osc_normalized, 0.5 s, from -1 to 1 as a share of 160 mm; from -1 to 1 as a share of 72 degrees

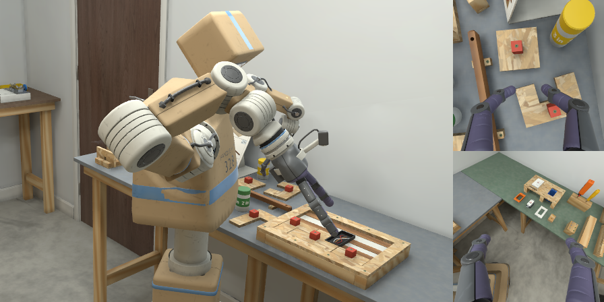R 326 -436 1278, 67 -7 -74, -4 -100 6, 126, tips 0 -74 146, 0 74 147. L 214 704 937, -22 22 -95, 69 72 0, 43, tips 0 30 146, 0 -30 146. Base. Camera 204 -1344 1675, -8 95 -31, 99 11 7

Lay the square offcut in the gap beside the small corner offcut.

[-0.029, 0.023, 0.014, -0.002, -0.003, 0.000, -1.00, 0.000, 0.000, 0.000, 0.000, 0.000, 0.000, -0.021, 0.015, -0.005, -0.001, -0.002, 0.000, 0.30, 0.000, 0.000, 0.000, 0.000, 0.000, 0.000, -0.189, 0.138, 0.043]
